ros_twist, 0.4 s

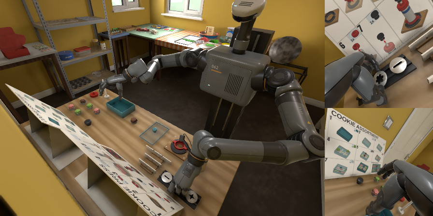R 536 -447 168, 31 -14 -94, 63 -71 31, 86, tips 16 -5 124, 28 97 125, 6 98 125, -13 40 67. L 616 97 14, 0 0 -100, -100 -5 0, 22, tips 18 -19 108, 26 -72 109, 6 -44 71, -13 -41 63. Base. Camera 893 229 647, -60 -51 -62, -66 75 2

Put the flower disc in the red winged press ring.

right_twist: {linear: {x: 0.000, y: 0.000, z: 0.000}, angular: {x: 0.00, y: 0.00, z: 0.00}}
right_gripper: {position: 0.086}
right_thumb: {thumb_x: 0.000, thumb_y: 0.000, thumb_z: 0.000}
right_index: {index_x: 0.000, index_y: 0.000, index_z: 0.000}
right_middle: {middle_x: 0.000, middle_y: 0.000, middle_z: 0.000}
right_ring: {ring_x: 0.000, ring_y: 0.000, ring_z: 0.000}
left_twist: {linear: {x: 0.000, y: 0.000, z: 0.026}, angular: {x: 0.00, y: 0.00, z: 0.00}}
left_gripper: {position: 0.007}
left_thumb: {thumb_x: 0.000, thumb_y: 0.000, thumb_z: 0.000}
left_index: {index_x: 0.000, index_y: 0.000, index_z: 0.000}
left_middle: {middle_x: 0.000, middle_y: 0.000, middle_z: -0.008}
left_ring: {ring_x: 0.000, ring_y: 0.000, ring_z: -0.006}
cmd_vel: {linear: {x: 0.000, y: 0.000}, angular: {z: 0.000}}
